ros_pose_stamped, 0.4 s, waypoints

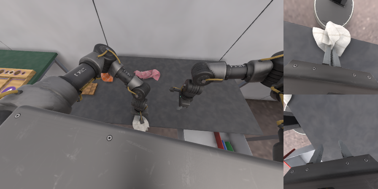R 427 -177 931, 0 0 -100, 100 0 0, 51. L 314 69 836, -10 -2 -99, -14 99 -1, 4. Base. Head 12 60. Camera 115 14 1524, 49 10 -87, 21 -98 0
right_pose: {position: {x: 0.4267, y: -0.1774, z: 0.9309}, orientation: {x: -0.706, y: -0.708, z: -0.001, w: 0.002}}
right_gripper: {position: 0.0507}
left_pose: {position: {x: 0.3144, y: 0.0693, z: 0.8357}, orientation: {x: 0.071, y: -0.996, z: 0.008, w: 0.049}}
left_gripper: {position: 0.0039}
base: {forward: 0.0000, left: 0.0000, turn_left: 0.000}
head: {pan: 0.210, tilt: 1.048}

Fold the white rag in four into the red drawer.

right_pose: {position: {x: 0.4268, y: -0.1772, z: 0.9309}, orientation: {x: -0.706, y: -0.708, z: -0.001, w: 0.002}}
left_pose: {position: {x: 0.3145, y: 0.0694, z: 0.8357}, orientation: {x: 0.072, y: -0.996, z: 0.008, w: 0.050}}
left_gripper: {position: 0.0001}
